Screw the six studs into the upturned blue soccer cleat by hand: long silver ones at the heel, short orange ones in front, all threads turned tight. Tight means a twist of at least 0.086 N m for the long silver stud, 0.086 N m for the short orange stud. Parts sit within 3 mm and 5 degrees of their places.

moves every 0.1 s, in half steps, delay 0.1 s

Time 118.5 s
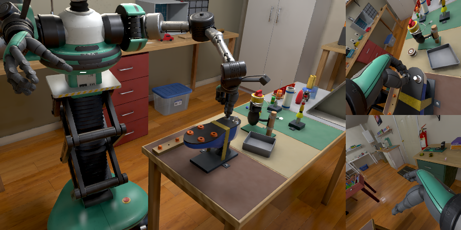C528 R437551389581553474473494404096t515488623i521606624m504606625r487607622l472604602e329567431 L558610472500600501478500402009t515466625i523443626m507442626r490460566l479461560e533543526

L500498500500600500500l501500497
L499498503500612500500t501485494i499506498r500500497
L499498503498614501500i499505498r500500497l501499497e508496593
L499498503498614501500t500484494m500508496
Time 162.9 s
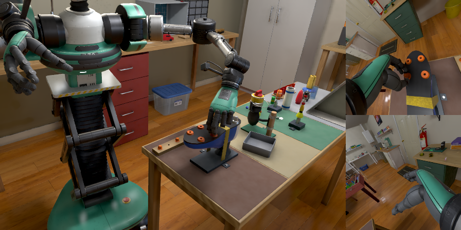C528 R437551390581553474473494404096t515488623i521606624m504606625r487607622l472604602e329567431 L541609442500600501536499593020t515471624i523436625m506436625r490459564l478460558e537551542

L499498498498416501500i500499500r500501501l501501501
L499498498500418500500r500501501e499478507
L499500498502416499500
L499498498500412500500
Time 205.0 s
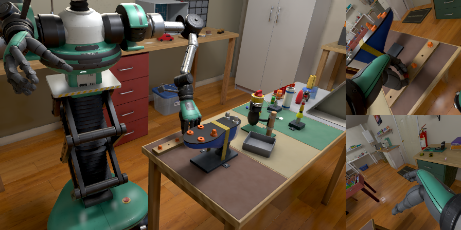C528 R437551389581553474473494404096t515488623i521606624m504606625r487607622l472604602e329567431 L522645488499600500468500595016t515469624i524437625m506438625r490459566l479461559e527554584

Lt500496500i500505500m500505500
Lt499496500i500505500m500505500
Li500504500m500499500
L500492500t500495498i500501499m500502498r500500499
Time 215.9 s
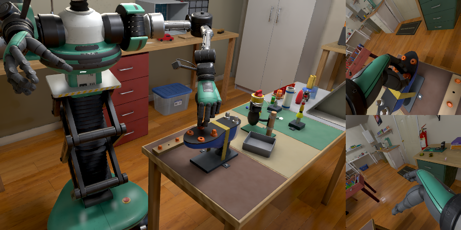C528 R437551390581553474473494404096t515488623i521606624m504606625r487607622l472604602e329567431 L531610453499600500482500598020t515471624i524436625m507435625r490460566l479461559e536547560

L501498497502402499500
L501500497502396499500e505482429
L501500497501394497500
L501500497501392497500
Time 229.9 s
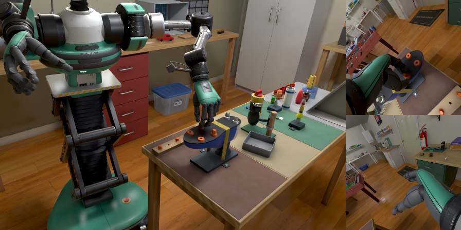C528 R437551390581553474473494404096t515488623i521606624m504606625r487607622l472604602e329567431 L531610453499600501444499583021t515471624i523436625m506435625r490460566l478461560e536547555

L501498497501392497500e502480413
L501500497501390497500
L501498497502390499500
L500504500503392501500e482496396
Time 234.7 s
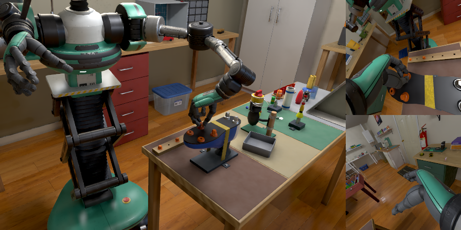C528 R437551389581553474473494404096t515488623i521606624m504606625r487607622l472604602e329567431 L532610453499600499595501469004t517464624i524444624m505445625r490457556l478459551e531551519

L499498503501498497500t499492497i499502499m500503498
L499498503501496497500t501500500i500501500m500501500
L499498503502488499500t500501500i500499500m500499500
L499496503502480499500t500501500i500498500m500498500
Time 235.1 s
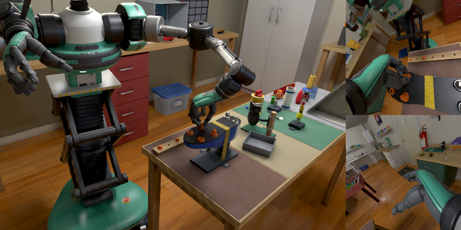C528 R437551389581553474473494404096t515488623i521606624m504606625r487607622l472604602e329567431 L531610453499600500596501472007t517466625i524444624m505444625r490457556l478459551e531551519

L501498502501460497500t500501500i500497500m500497500e513492533
L501498502499438498500t500501500i500496500m500497500
L501500502499414498500t500504499i500495500m500493500r500501502l500501502
L501498502500396500500t499505499i500495501m501494500r500502506l500502505e521492603
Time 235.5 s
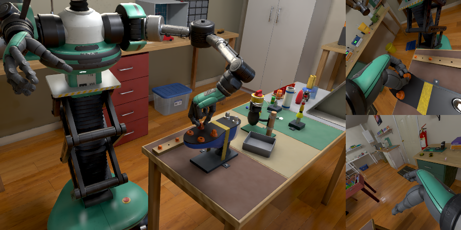C528 R437551389581553474473494404096t515488623i521606624m504606625r487607622l472604602e329567431 L531610453500600500600500504012t517468625i524440624m505441625r490457556l478459551e533550526

L499498503500386500500t499503500r500501505
L499496503500386500500i500498501r500501503
L498498501499392498500r500500502l501500502
L500498500499398498500t499499500i500499500r500500502
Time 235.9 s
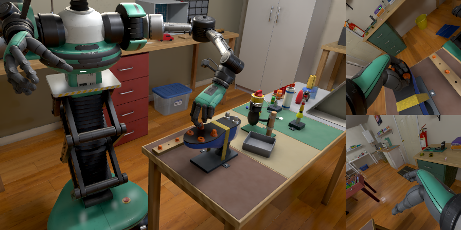C528 R437551390581553474473494404096t515488623i521606624m504606625r487607622l472604602e329567431 L531610453500600502561499580021t516472624i524436625m506436625r490459562l478461556e537549551

L499498498497406499500r500500503l501500502
L497498499497414499500l500500502e495490542
L497498499500418500500r500500502
L497498499500418500500l500500501
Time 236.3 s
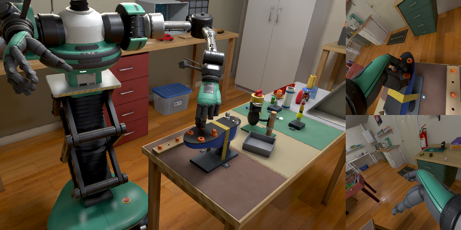C528 R437551390581553474473494404096t515488623i521606624m504606625r487607622l472604602e329567431 L531610453500600501509499600020t515471624i524435625m506436625r490459564l479461558e536548559

L499500498500416500500r500501501
L499500498499412498500r500501501e503510479
L501500497500400500500
L501502497502390499500
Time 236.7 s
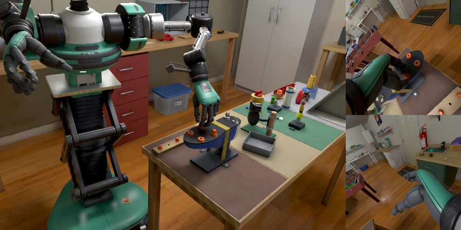C528 R437551390581553474473494404096t515488623i521606624m504606625r487607622l472604602e329567431 L531611453499600500441499581020t515471624i524435625m506436625r490460566l479461559e536549555

L502498495501386497500
L500500496501394497500
L499500498502434499500
L498500501502474499500
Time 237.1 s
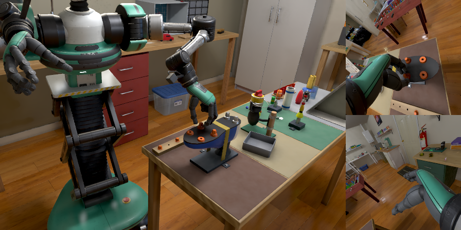C528 R437551389581553474473494404096t515488623i521606624m504606625r487607622l472604602e329567431 L531610452500600499404500529020t515471624i524435625m506436625r490460566l479461559e536548541

hold
hold
hold
hold
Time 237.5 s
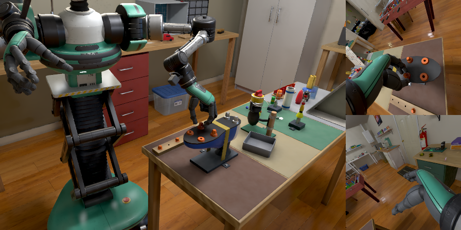C528 R437551390581553474473494404096t515488623i521606624m504606625r487607622l472604602e329567431 L531610452500600499403500524020t515471624i524435625m506436625r490460566l479461559e536548538

L500500500501494502500t500495500i500504500m500504500
L500500500500486500500
L500500500500484500500t500495500i500504500m500504500
Lt500496500i500505500
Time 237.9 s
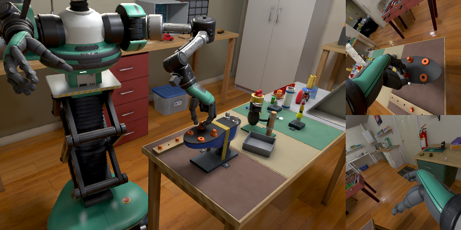C528 R437551390581553474473494404096t515488623i521606624m504606625r487607622l472604602e329567431 L531610452500600500401500517012t515466624i524439625m506439625r490460566l479461559e536549536

L500500500500508500500t500496500m500499500
L500500500500526500500t500495498i499502499m500502499e502496519
Re498496501 L501500502500548500500t501488495i499504498m500506497r500500497l500500498
L501500502500568500500t501490496i499503498l501500497
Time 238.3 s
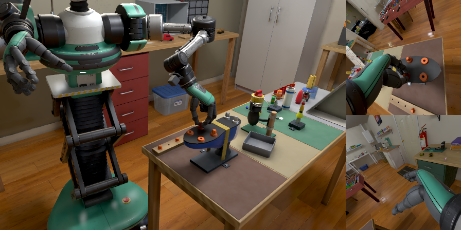C528 R437551389581553474473495404096t515488623i521606624m504606625r487607622l472604602e329567431 L531611452499600500406499533007t515463624i523442625m506440625r490460565l479461559e536548540

L501498502498586501500t501488496i499504499m500507498r500500497
L499498503498596501500t500486495i499505498m500507497r500500497l501499498
L499498503498600501500t500483494i499506498m500508497r500500497l501500498
L501498502498600501500t500481492i499508497m499510496l500500498
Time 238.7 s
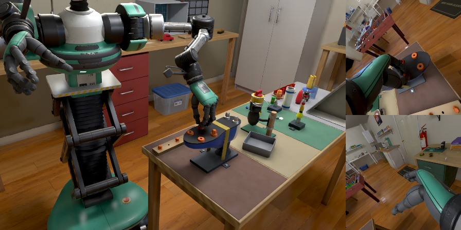C528 R437551390581553474473494404096t515488623i521606624m504606625r487607622l472604602e329566431 L531611453500600501438499579006t517462623i523443624m506440625r490460562l479460556e536549552

L500498500498594501500t500479491i498509497m499511495r500500497l500500498
L500498500498586501500t500478490i498509496m499512494l500500498e498498514
L500498500498584501500t500477489i498510496m500513494r500499497l500499498
L502498499498584501500l500499498
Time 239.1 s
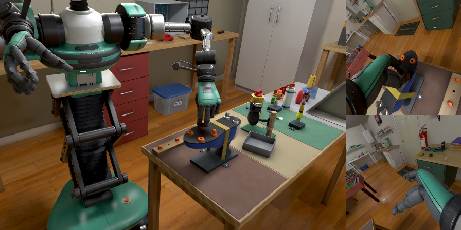C528 R437551390581553474473494404096t515488623i521606624m504606625r487607622l472604602e329566431 L531611453500600501507499600004t516461623i523444624m505441624r490460558l479460553e536550560

L502498499498586501500
L500498500500592500500t500477490r499499499l500499499
L499498498500598500500e506504427
L499500498500602500500
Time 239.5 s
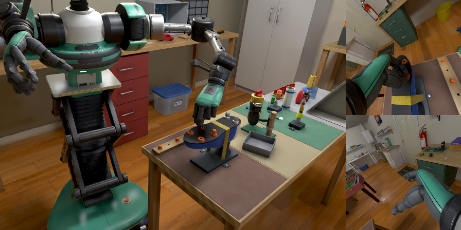C528 R437551390581553474473494404096t515488623i521606624m504606625r487607622l472604602e329566431 L532611453500600500565500576004t516462623i523444624m505441624r490459557l478459551e537551550

L499498498500600500500r500498499
L499498498500594500500e491504405
L497498499501588502500t498477489
L497498499500580500500
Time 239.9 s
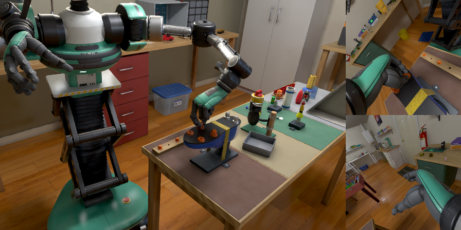C528 R437551390581553474473494404096t515488623i521606624m504606625r487607622l472604602e329566431 L532611453499600499598501519004t519462623i523443624m505443624r490457556l478458551e535552532

L497498499502572499500
L497498499502564499500t495477490m500510495
L496498500502554499500e482494451
L496498502502532499500
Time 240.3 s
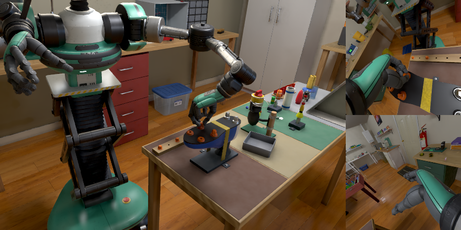C528 R437551389581553474473494404096t515488623i521606624m504606625r487607622l472604602e329566431 L532611453499600499597501474003t520461623i523443625m505444624r490457556l478458551e531553520

Lt492478490i499512496
hold
Lt490479491i498511496m500508496
Lt494487495i498506498m500505498
